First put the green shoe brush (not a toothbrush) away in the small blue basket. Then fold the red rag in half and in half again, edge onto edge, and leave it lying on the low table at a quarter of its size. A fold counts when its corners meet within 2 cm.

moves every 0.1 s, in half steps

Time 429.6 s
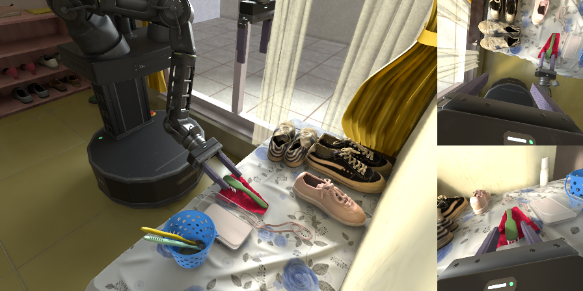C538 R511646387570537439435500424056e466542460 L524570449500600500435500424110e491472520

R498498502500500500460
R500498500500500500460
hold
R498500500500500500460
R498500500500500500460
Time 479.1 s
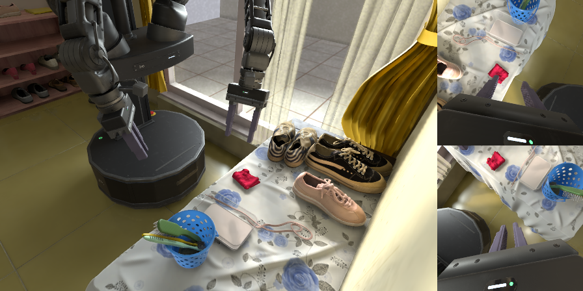C538 R449613381526596504516500401018e424479428 L514616405485594469410500544060e517516502

done
